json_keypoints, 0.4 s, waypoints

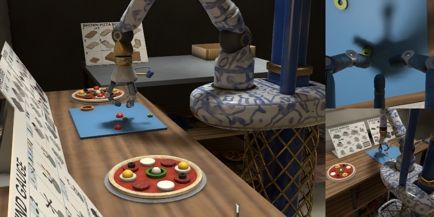R 436 -93 71, -1 0 -100, 73 69 0, 30, tips 0 -23 133, 20 12 133, -20 11 133. Base. Camera 743 1281 459, -30 -91 -27, -95 31 -1
{"arm": {"points": [436.4, -93.3, 190.6, 417.6, -110.3, 70.7, 453.8, -76.0, 70.5], "thumb": [0.0, -22.8, 132.6], "index": [20.0, 11.6, 132.6], "middle": [-20.0, 11.2, 132.6]}, "base": [0.0, 0.0, 0.000]}

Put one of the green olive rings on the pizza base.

{"arm": {"points": [434.9, -120.6, 179.1, 415.9, -137.4, 59.2, 452.4, -103.9, 59.0], "thumb": [0.0, -23.1, 131.8], "index": [19.6, 11.9, 132.8], "middle": [-20.3, 11.3, 132.7]}}
